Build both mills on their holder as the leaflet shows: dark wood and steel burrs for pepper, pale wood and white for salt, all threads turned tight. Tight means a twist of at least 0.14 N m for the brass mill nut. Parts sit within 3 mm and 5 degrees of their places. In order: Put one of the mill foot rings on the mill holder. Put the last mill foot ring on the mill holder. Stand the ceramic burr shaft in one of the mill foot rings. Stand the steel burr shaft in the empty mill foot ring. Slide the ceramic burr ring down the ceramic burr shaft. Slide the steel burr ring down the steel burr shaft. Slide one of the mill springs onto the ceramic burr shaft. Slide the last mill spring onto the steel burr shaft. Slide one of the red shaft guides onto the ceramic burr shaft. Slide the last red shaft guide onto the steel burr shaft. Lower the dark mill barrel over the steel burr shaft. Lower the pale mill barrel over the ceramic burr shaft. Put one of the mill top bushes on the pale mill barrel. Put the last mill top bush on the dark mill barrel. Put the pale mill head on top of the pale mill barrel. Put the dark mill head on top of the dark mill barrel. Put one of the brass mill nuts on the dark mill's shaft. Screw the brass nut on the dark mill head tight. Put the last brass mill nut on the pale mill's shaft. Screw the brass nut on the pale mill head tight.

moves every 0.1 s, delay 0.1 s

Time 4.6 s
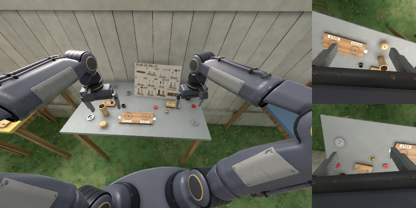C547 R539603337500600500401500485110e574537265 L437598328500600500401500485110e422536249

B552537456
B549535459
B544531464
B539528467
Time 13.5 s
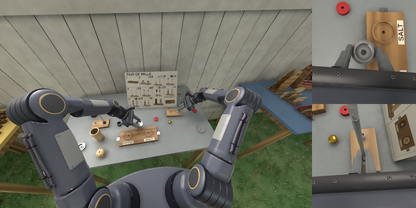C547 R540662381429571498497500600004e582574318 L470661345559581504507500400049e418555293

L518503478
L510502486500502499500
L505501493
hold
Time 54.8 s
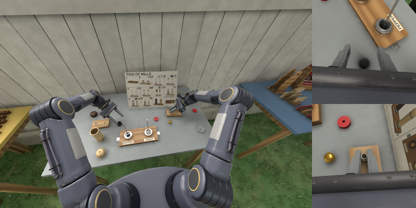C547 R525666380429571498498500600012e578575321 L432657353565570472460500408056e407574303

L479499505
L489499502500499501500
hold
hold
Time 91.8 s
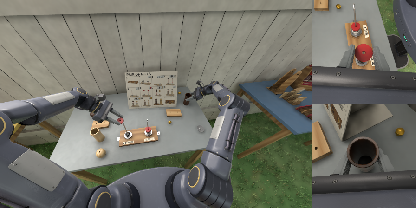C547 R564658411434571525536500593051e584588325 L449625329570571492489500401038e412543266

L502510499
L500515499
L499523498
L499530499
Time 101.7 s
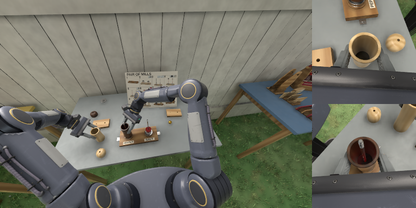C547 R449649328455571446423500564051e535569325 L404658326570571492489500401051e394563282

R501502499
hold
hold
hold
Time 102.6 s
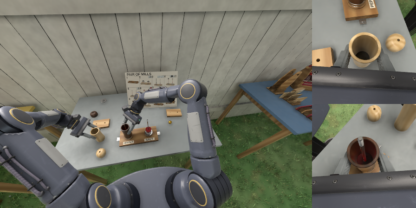C547 R449651328455571446423500564051e534569326 L404658326570571492489500401051e394563282

L502492499
L503485500
L505479502500501500500
L511472506500504500500
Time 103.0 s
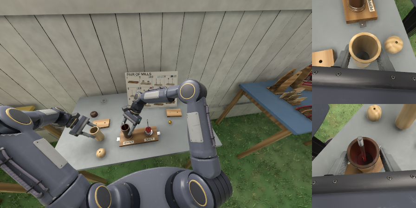C547 R449651328455571446423500564066e534569326 L404654326570571492489500401051e395561281

R502499500 L518467511500506500500
R504497502 L524465515500507500500
R506495505 L527462517500508500500
R509490510 L530462518500508499500
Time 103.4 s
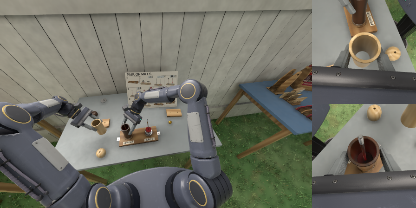C547 R450651328455571446423500564066e535569326 L412640332569571486480499402051e400556280

R513486514 L530462519500508499500
R516484518 L530462519500509500500
R519482521500500500479 L531461519500509500500
R522481526500501500500 L530464517500508499500
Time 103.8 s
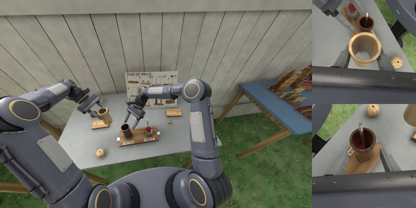C547 R455645336455571446424500564066e538568325 L425623340567571476467499406051e406554283

R526480530500502500500 L531466515500509499500
R530481531500502500500 L535472511500509500500
R535484529500503500500 L540479506500509500500
R541488521500503500500 L544486499500508499500
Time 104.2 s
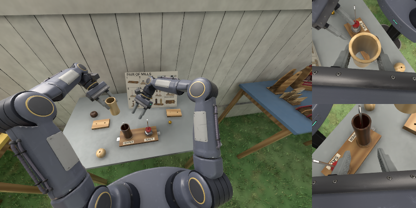C547 R467637349453571448425500567049e543567325 L439610346563571468455499411051e413554288

R547492514500503500500 L549491494501508499500
R552497508500503500500 L551494492501509500500
R555499504500503500500 L550495491500509500500
R555499503500503500500 L546496492500508500500
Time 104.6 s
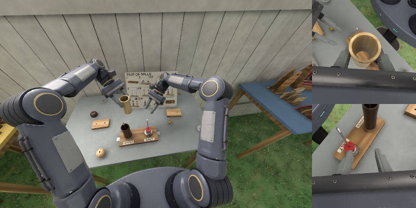C547 R488634355450571450429500570045e554565322 L460606345558570460443500418051e420552290

R554499503499503500500e530498490 L539496493500506500500
R554500503500503500500 L528497495500504500500
R556500503500503500500 L518499496500503499500
R554500502500503500500 L508499497
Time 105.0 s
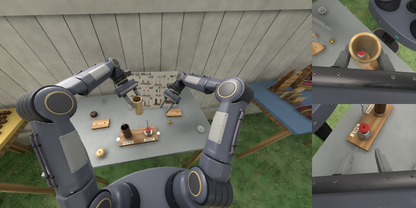C547 R512634357448571453433499574045e567563317 L475605342555570455437499423051e427552292

R555499502500503499500
R555499503500503499500
R554499503500503500500
R554500502500503500500
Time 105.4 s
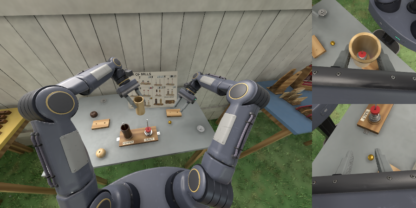C547 R536634358446571455436500577045e576562313 L476605342555570454436500423051e428552293

R555500502500503500500
R554500502500503500500
R551503501499503499500
R545510496499503499500
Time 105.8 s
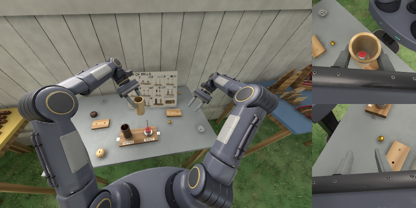C547 R560634360443571458440499580045e583565311 L476605342555570454436500423051e427552293

R540518490500504500500
R533528483500504500500
R527535478500503500500e518510492
R522536477501502500500
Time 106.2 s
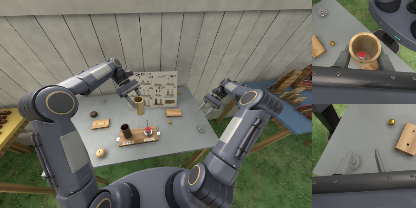C547 R576644355441570461445500583045e590570310 L476605342555570454436500423051e427552293

R519532479501502499500
R513523485500502499500
R507514491
R503507495
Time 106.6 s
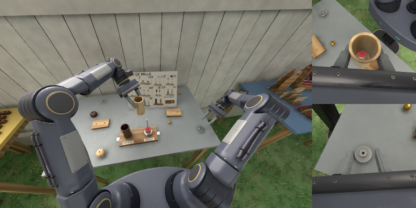C547 R584657348440571463447500585045e596573307 L476605342555570454436500423051e427552293

hold
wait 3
L498499499
R497498498
L498500498
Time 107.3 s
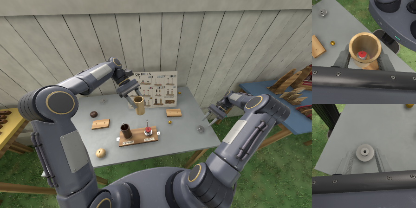C547 R584658347440571463447500585045e596574307 L476605342555570454436500423051e427552293

L498500498
hold
L499499499
R499501499 L501498498
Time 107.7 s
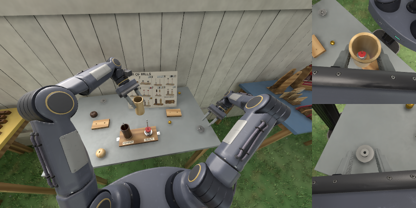C547 R584658347440571463447500585045e596573306 L475605342555570454436500423051e427552293

R497505498 L504495495500499500500
R494511496 L509494490500498500500
R491517493 L515498485500497500500
R490520493 L519506482500497500500
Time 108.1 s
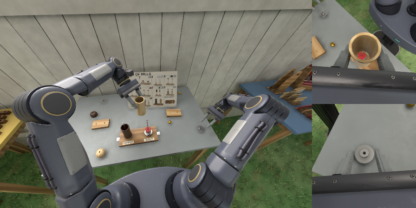C547 R582661346440571463447500585045e596574307 L478604339556570455438500422051e427550291

R491518494 L517519484500497500500
R493515495 L512531488501497500500
R495510496 L505538494
R496505497500501500460 L501543497
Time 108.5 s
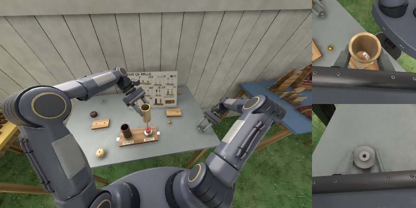C547 R579669344440571463447500585045e597576308 L485614334557570458441500419051e428548287

R498501499500501500460 L499542499
R499500499500500500460 L499541499
R499499499500500500460 L499534499
L498526498
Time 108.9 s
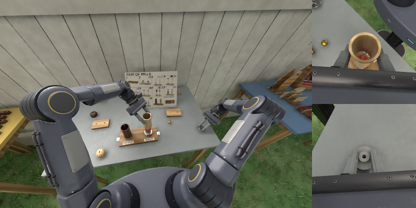C547 R578670343440570463448500585023e597577309 L486632334557570458441500419051e428552293

L498516498
L499507499
hold
R500499499 L499500499
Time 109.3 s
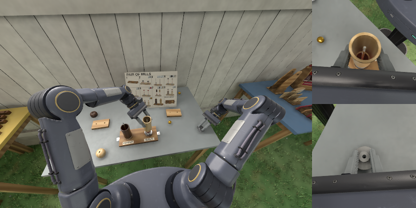C547 R578670343439570463448500585023e597577309 L485639334557570458441500419051e428555296

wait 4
L500500499
L500502499
L499505499
L499508499
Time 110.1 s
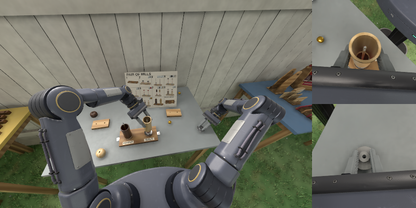C547 R578670343439570463448500585023e597577309 L485639334557570458441500419051e428555296

L499514499
L499518499
L499516498
L499512498
